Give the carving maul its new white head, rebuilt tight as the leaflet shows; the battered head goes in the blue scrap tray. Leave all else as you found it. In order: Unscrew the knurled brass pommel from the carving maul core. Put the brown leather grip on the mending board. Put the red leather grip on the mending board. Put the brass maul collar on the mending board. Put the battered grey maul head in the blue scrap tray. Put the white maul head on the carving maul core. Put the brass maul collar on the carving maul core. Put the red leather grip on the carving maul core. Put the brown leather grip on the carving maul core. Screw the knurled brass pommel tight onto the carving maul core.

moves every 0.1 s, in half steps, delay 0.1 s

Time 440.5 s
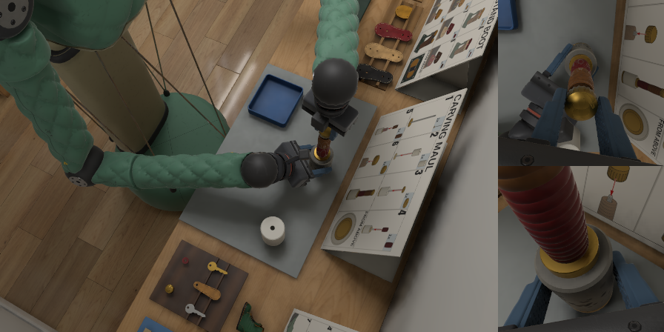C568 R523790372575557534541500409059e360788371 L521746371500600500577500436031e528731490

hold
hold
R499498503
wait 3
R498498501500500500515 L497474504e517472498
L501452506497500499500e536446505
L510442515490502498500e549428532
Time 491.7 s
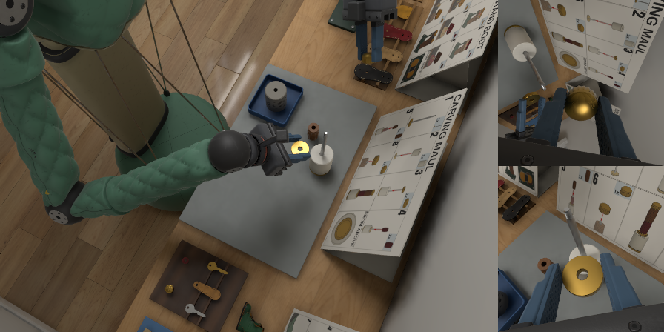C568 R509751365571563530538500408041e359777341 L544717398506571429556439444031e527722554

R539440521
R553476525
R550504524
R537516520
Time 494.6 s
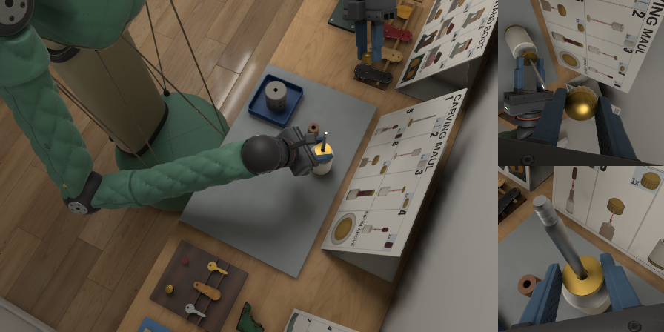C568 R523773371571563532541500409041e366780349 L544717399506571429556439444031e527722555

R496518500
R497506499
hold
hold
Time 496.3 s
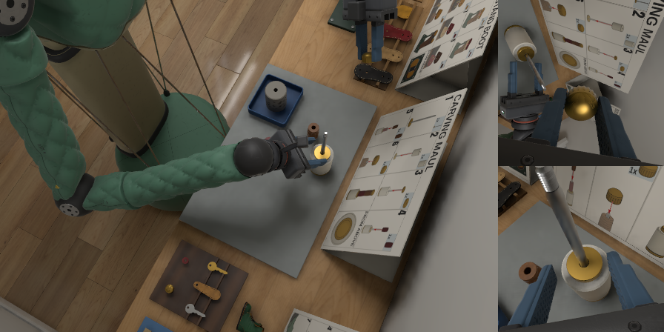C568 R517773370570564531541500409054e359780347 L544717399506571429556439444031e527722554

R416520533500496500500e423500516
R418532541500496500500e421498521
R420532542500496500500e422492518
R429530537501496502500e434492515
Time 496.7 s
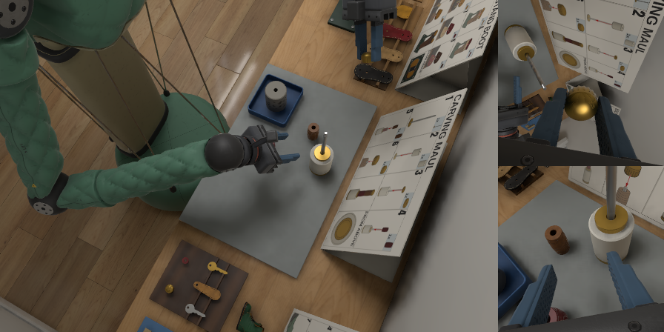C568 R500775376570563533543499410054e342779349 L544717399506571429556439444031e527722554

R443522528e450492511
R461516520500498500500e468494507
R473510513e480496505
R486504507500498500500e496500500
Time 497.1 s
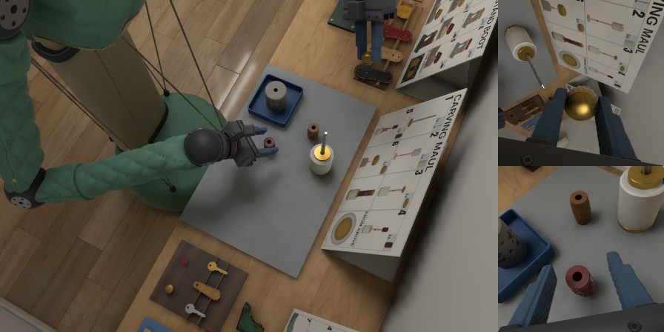C568 R488781382569564534545500411054e328777352 L544717399506571429556439444031e527722554

hold
hold
hold
R501516502
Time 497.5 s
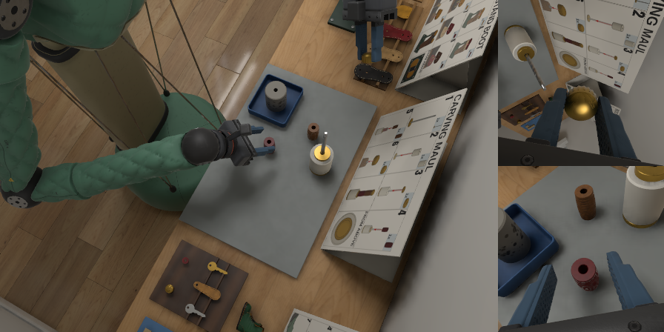C568 R486781383569564535545500411054e327777353 L544717399506571429556439444031e527722554

R506536504500500500497
R507546505
R507542505
R506534504500500500497
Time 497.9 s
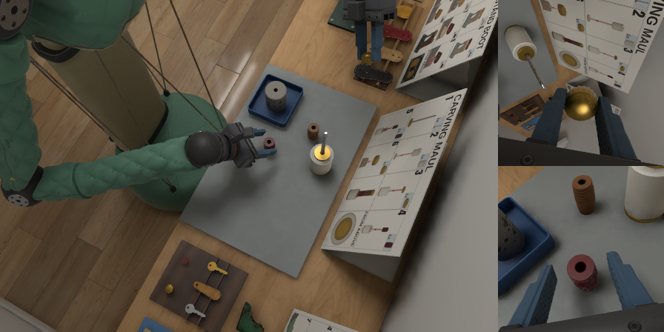C568 R488788384568564535546500411051e327777354 L544717399506571429556439444031e527722554

R504524503
R501512502
hold
hold
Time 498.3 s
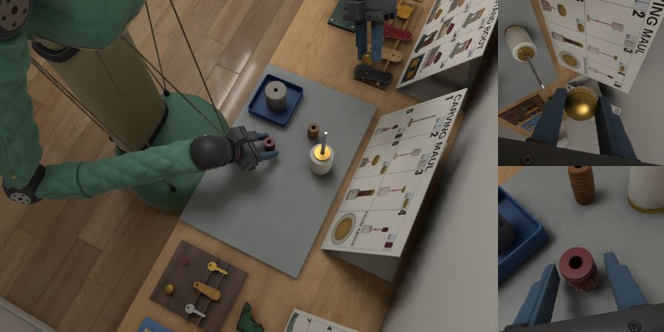C568 R489794384568564535546500411048e327778356 L544717399506571429556439444031e527722554

R497498499500500500460
R497498499500500500460
R497498499500500500469
hold
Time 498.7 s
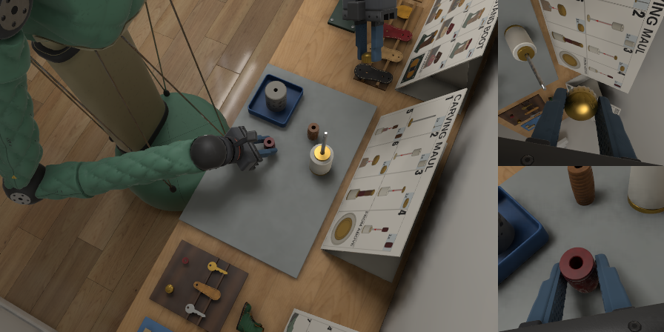C568 R489794384568564535546500411031e327778356 L544717399506571429556439444031e527722554

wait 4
R498474501
R500446500
R507418496
R514402493500502500500
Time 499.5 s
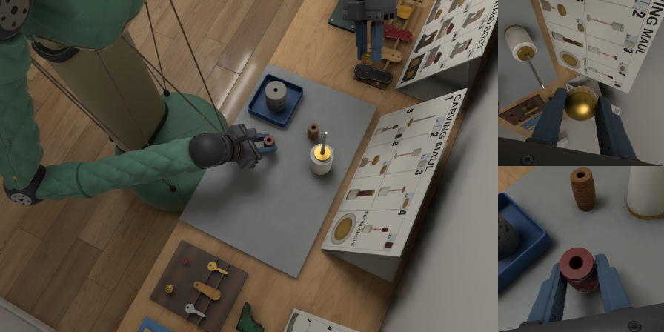C568 R489789384568564535546500411031e328778355 L544717399506571429556439444031e527722554

R528396488e570508483
R538398486502502499500e585510482
R543402483502502499500
R545402482500504500500
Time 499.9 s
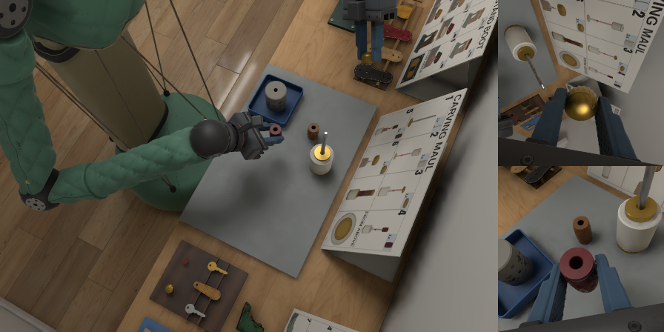C568 R495768382569564534544500410031e340779351 L544717399506571429556439444031e527722554

R545400482
R545400482500502500500
R544402481499502498500e607488476
R546408480499504498500
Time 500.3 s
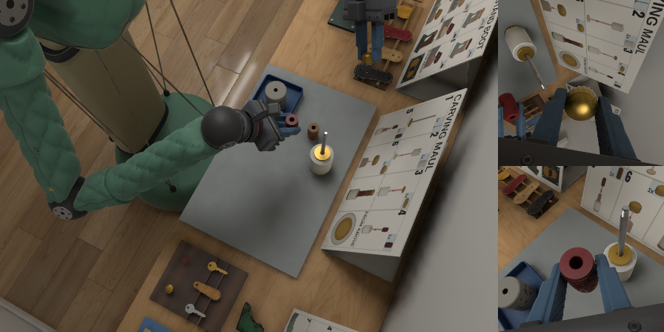C568 R505748378569564533543500410031e360779344 L544717399506571429556439444031e527722554

R555436480
R560468477
R554498478
R540516482
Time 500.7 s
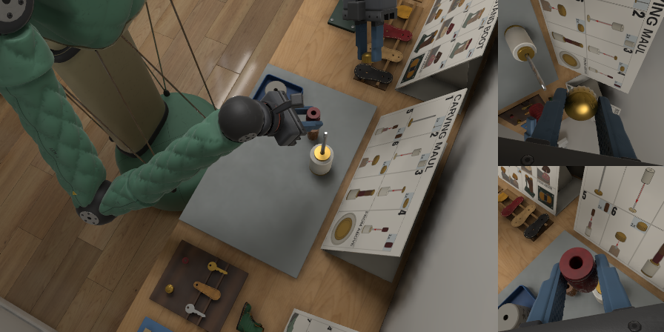C568 R517735374570564531541500409031e379775340 L544717399506571429556439444031e527722554

R522522489
R505520497e502506513
R498512501
R497504499
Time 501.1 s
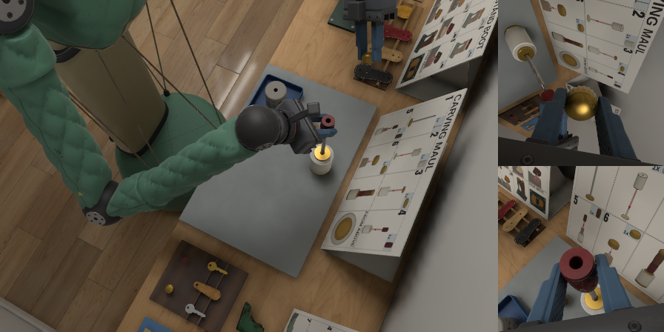C568 R523739371570564531541500409031e382775341 L544717399506571429556439444031e527722555

hold
hold
R497498499
R497500499
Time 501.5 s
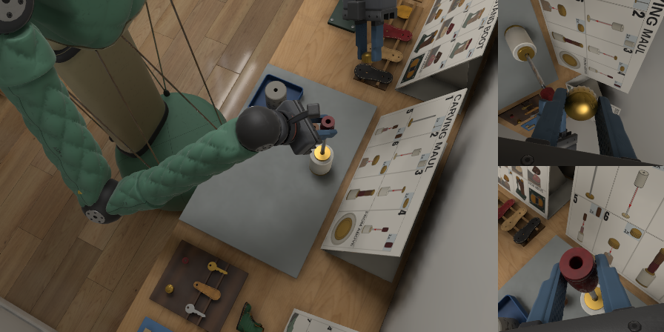C568 R523740371570564531541500409031e381776342 L544717399506571429556439444031e527722555

R496504502
R496506500
R497506499
R497506499
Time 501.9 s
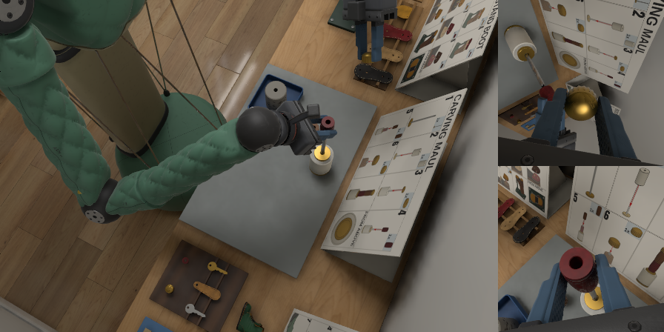C568 R523741371570564531541500409031e380776342 L544717399506571429556439444031e527722555

R497506499
R497504499
hold
hold
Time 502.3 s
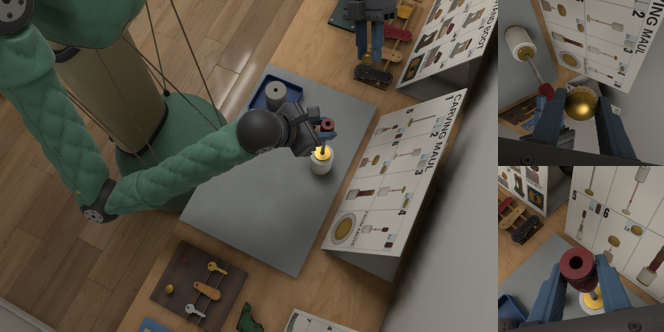C568 R523743371570564531541500409031e380776342 L544717399506571429556439444031e527722555

hold
R496518500
R496542500
R497564499
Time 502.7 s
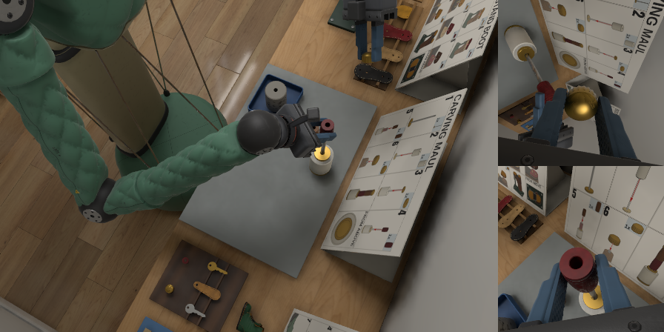C568 R523746372570564531541500409031e379776342 L544717399506571429556439444031e527722555

R497576499e471514523
R497580499e472516525
R497570499e478512520
R497556499e484506512
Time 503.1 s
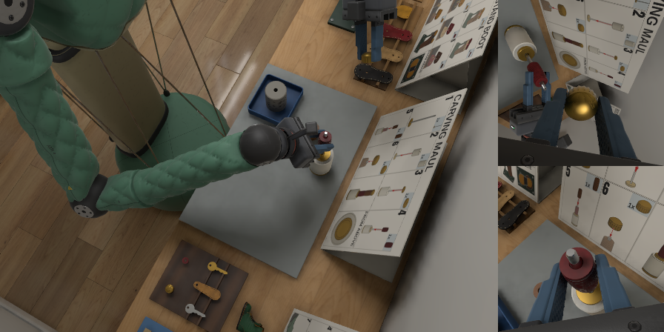C568 R523762371570564531541500409031e371779346 L544717399506571429556439444031e527722555

R497540499
R497526499
R497516499
R497508499
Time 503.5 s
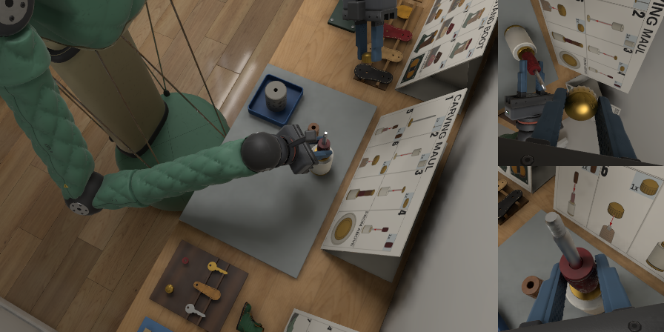C568 R523770371570564531541500409031e367780349 L544717399506571429556439444031e527722554

hold
R497498499501500502500
hold
hold
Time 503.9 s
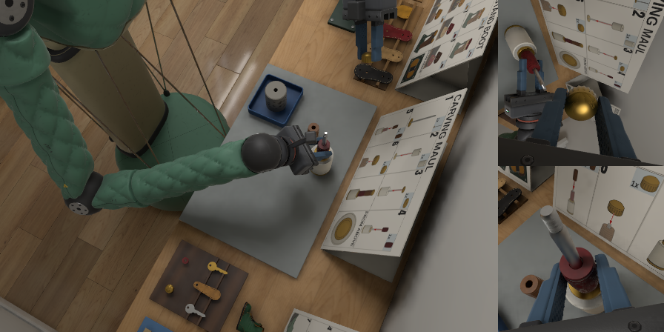C568 R523771371570564532541500409031e367780349 L544717399506571429556439444031e527722554

R497498499500500500515
hold
hold
hold
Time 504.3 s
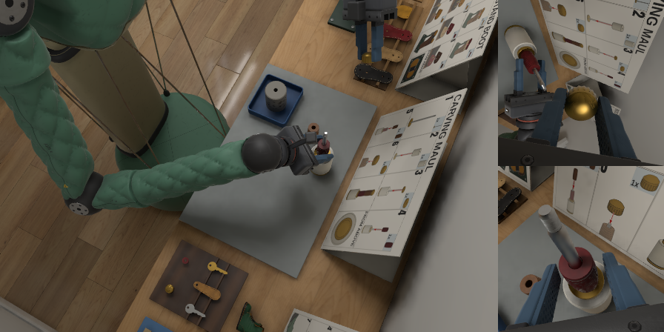C568 R523771371570564532541500409046e367780349 L544717399506571429556439444031e527722554

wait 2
R484478495
R468458489500500500503
R452452493500502500500
R445462505501504497505
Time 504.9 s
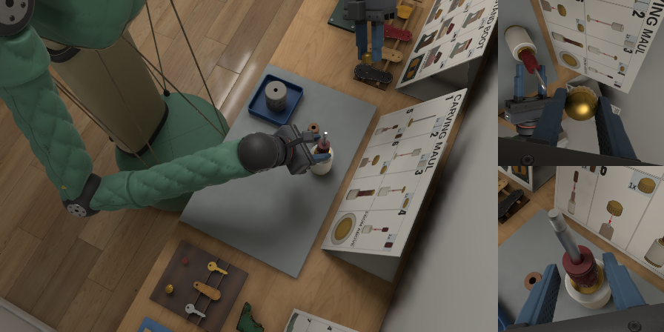C568 R520767370570564532541500409047e365780347 L544717399506571429556439444031e527722554

R445500534501504497500e457512530
R455538558500506500500
R478560573500508500500
R507562572501510497500
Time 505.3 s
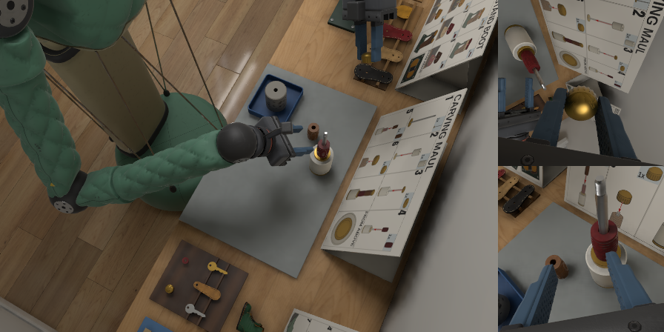C568 R510767377571564529538500407052e355782352 L544717399506571429556439444031e527722555

R525554564501508497500
R531544549499506498503
R528530533500504500500
R517518521500504500500
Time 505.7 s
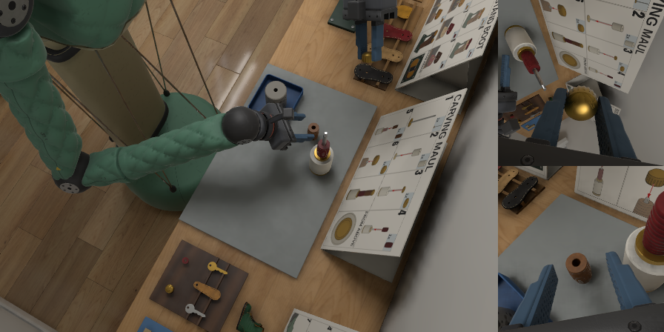C568 R514778390574563525532500405052e355786366 L544717399506571429556439444031e527722554

R505506511
hold
hold
hold
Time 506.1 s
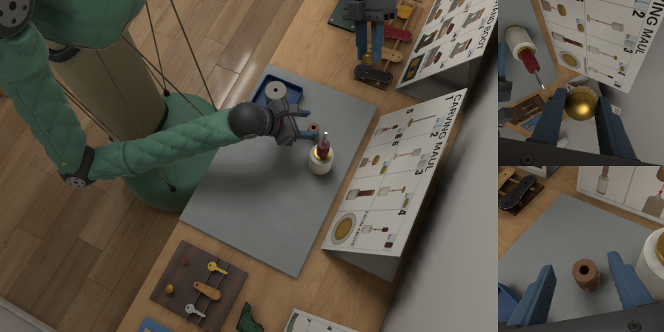C568 R517781393574563524531500405055e356787370 L544717399506571429556439444031e527722554

hold
hold
R502516499
R507536501502500499496
R508544503e505502511
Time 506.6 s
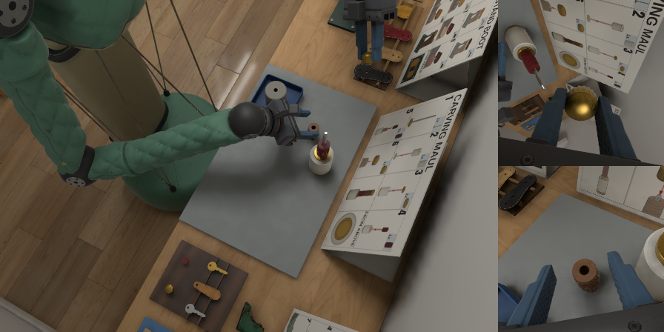C568 R517783393574563524531500405055e356787370 L544717399506571429556439444031e527722554

R507540501500500500493e505502511
R505532502
R503524501
R500514500
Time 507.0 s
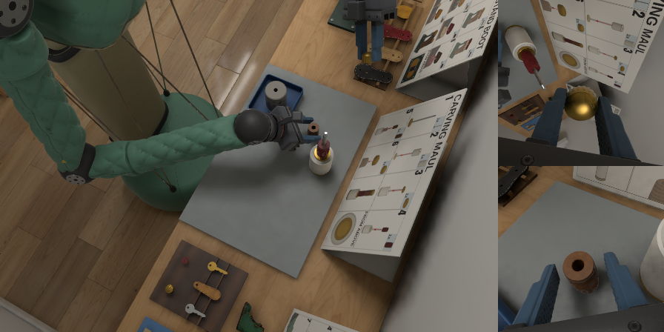C568 R519791394574563524531500405048e356788372 L544717399506571429556439444031e527722554

R499502498
hold
R497496499500500500460
R497498499500500500460
R497498499499500498460
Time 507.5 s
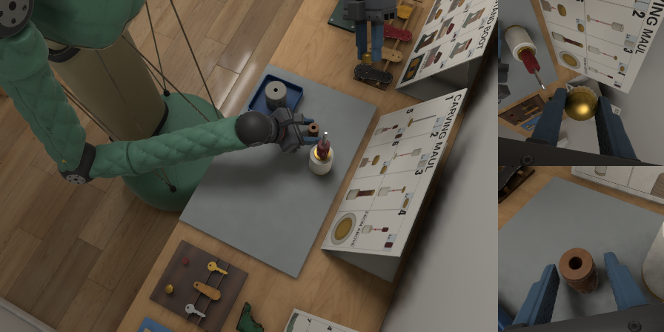C568 R519794394574563524531500405048e356788373 L544717399506571429556439444031e527722554

R497496499499500498469
hold
hold
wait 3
R498476501
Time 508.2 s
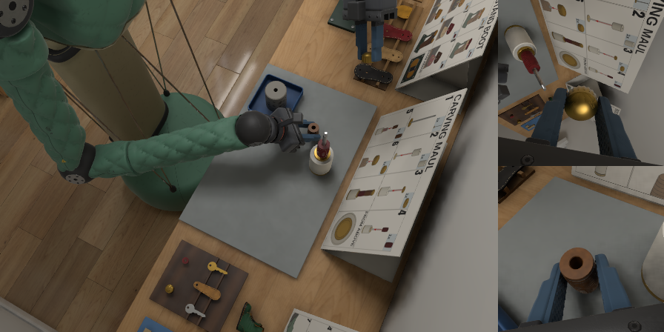C568 R519793394574563524531500405031e356788373 L544717399506571429556439444031e527722554

R497450499
R500422496500498500500
R500406491
R499398485502496499500
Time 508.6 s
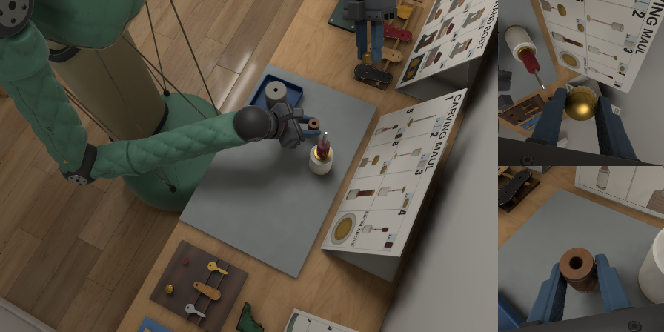C568 R520784393574562524531500405031e358788371 L544717399506571429556439444031e527722554

R499396480502494499500e554492464
R500396478500494500500e559488462
R502396477500494500500e564484457
R502398477500494500500e565480455
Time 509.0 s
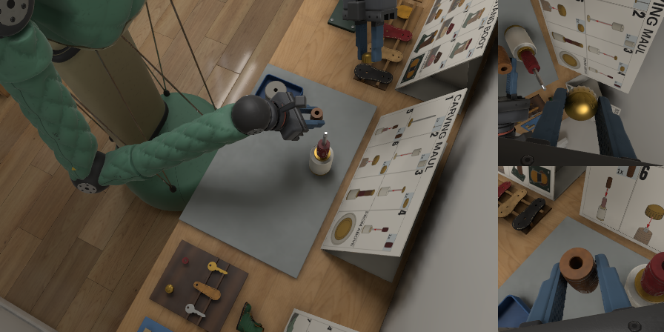C568 R520763390573562527534500406031e367786364 L544717399506571429556439444031e527722554

R501398475500494500500e569480455
R503398474500494500500e571476454
R503406470500494500500e567474456
R505434455500494500500e546476457
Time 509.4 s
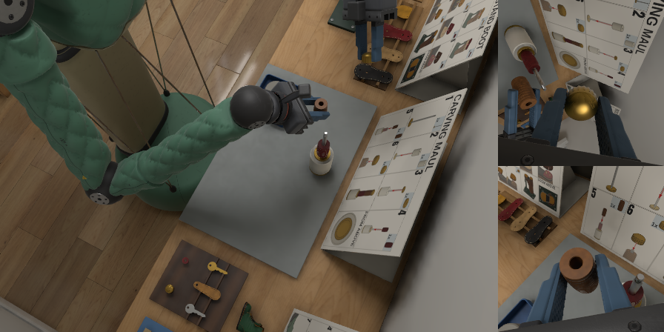C568 R521742385572563530538500408031e380782355 L544717399506571429556439444031e527722554

R507472443
R507504445
R505516455
R501522475
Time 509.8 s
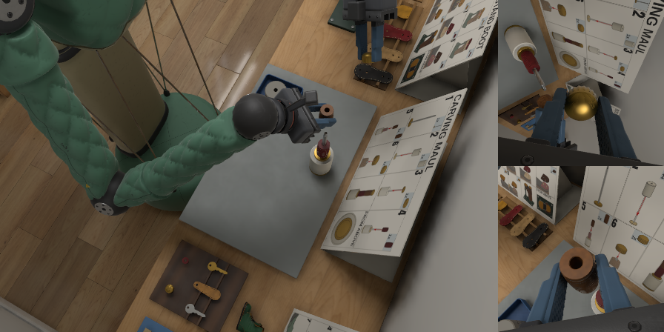C568 R523735374571563532541500409031e385778347 L544717399506571429556439444031e527722554

R499520489
R497514499
hold
hold
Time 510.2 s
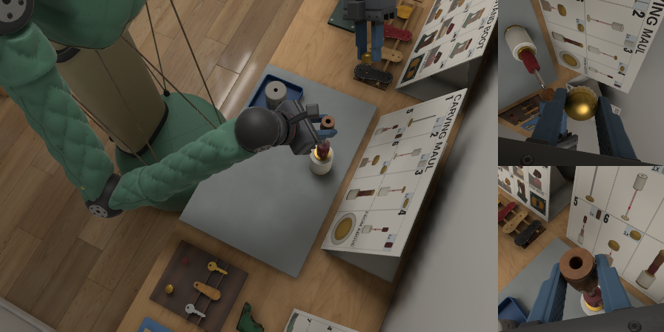C568 R523739371571563532541500409031e382778346 L544717399506571429556439444031e527722555

hold
R496498497
R496500497
R497504499
R497506499
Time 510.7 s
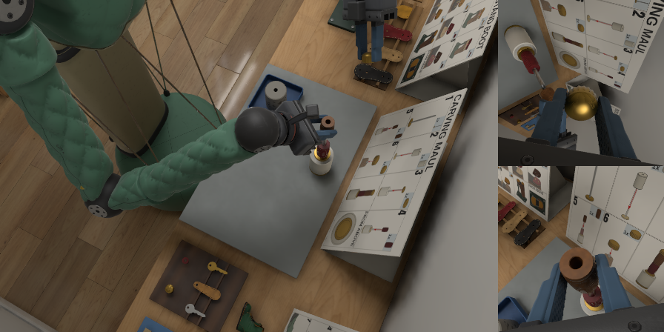C568 R523740371571563532541500409031e381778346 L544717399506571429556439444031e527722554

R497506499
R497508499
R497506499
R496502500
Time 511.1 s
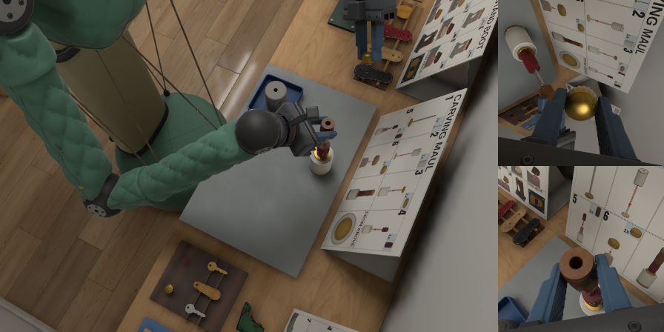C568 R523742371571563532541500409031e380778347 L544717399506571429556439444031e527722555

hold
R497498499
hold
R497500499
R497514499
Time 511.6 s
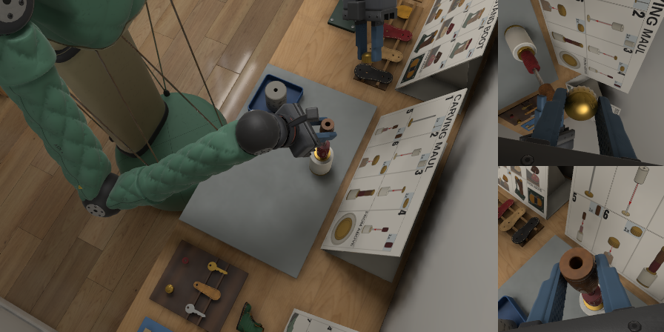C568 R523743371571563532541500409031e380778347 L544717399506571429556439444031e527722555

R497530499e489508514
R496542500e482510518
R496548500e479510517
R497540499
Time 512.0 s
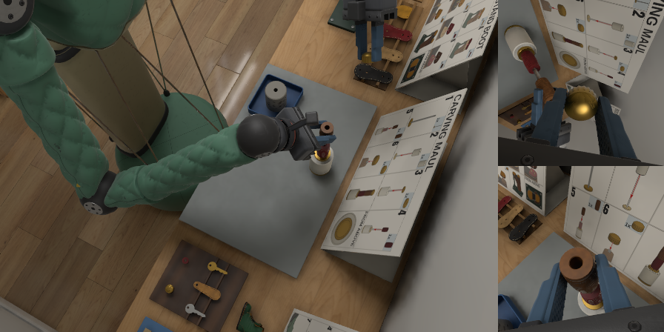C568 R523748371571563532541500409031e376780349 L544717399506571429556439444031e527722555

R497528499
R497520499
R497512499
R497506499
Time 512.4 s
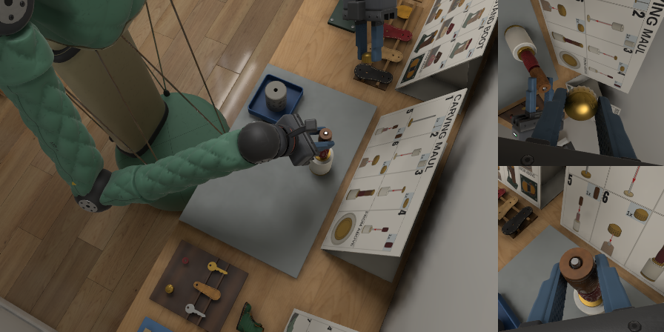C568 R523756371571563532541500409031e373781351 L544717399506571429556439444031e527722554

hold
hold
hold
R497496499500500500515
hold
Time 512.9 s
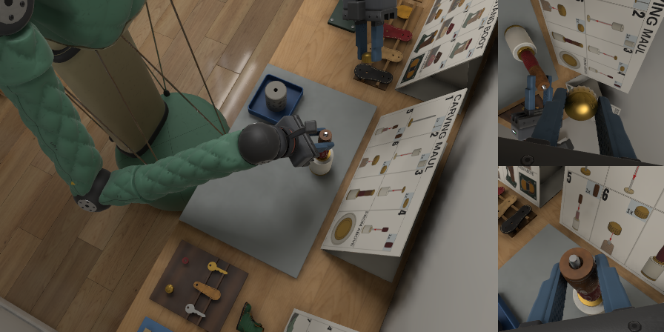C568 R523757371571563532541500409031e372781351 L544717399506571429556439444031e527722554

hold
hold
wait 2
R479502490501500497524 L486508485512496501500
R465514484501500497534 L473520469524492504500
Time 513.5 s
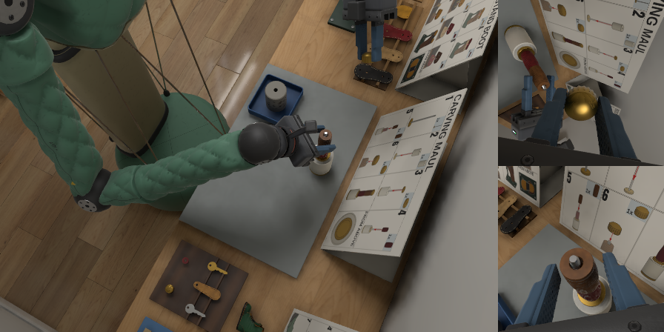C568 R523757371571563532541500409046e372781351 L544717399506571429556439444031e527722554

R471546486502500495500 L464526453532490506500
R488574493503500492500e457512526 L463528452535490507500
R498584501504500494500e467512532 L462528454535490507500
R504572504504500494500e481510525 L463528456535488507500
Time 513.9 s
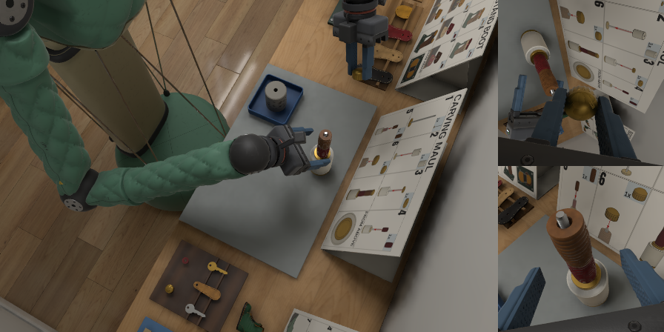C568 R519766369573560532541500409080e362782352 L538723391507584446562454437031e532722538

R510562506e494506519 L463528456535488507500
R511558508501500497500e502506517 L461528457538488508500
R512550507e510504515 L461526457538488508500
R512550507 L460526455535488507500
